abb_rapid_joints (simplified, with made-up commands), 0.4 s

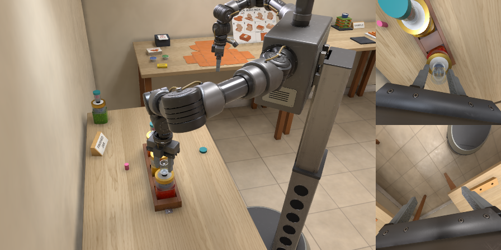R joints 105 45 -118 109 -70 4 132, 492 -338 1091, 0 0 -100, -34 94 0, 110. L joints 103 74 -126 121 -68 -9 -135, 358 474 1026, 0 0 -100, -100 -3 0, 44. Torso joints 906. Base. Camera -130 1229 1832, 38 -73 -57, -88 -47 1
T_ROB_R: MoveAbsJ [105.3,45.5,-118.2,109.0,-70.2,4.4,132.0], v10, fine, tool0;
T_ROB_R: g_MoveTo 110.0;
T_ROB_L: MoveAbsJ [103.0,74.4,-125.9,120.7,-67.7,-8.7,-134.7], v10, fine, tool0;
T_ROB_L: g_MoveTo 44.0;
Set_torso [905.8];
Set_base [0.0,0.0,0.0];

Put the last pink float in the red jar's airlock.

T_ROB_R: MoveAbsJ [105.3,45.6,-118.2,109.1,-70.2,4.3,132.0], v10, fine, tool0;
T_ROB_L: MoveAbsJ [107.7,75.2,-123.4,123.0,-73.7,-5.2,-132.1], v80, fine, tool0;
Set_base [-0.4,0.0,0.0];
